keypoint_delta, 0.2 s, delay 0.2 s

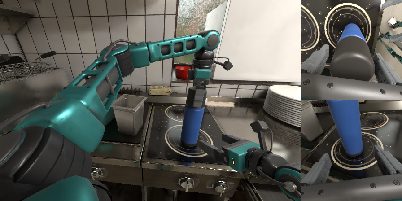R 226 316 324, -31 36 88, 94 0 33, 94. L 183 203 443, -1 100 0, -25 0 -97, 94. Camera 429, 0 43 90, 100 0 0

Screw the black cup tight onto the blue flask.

R489512530 L500500500506500499494500501
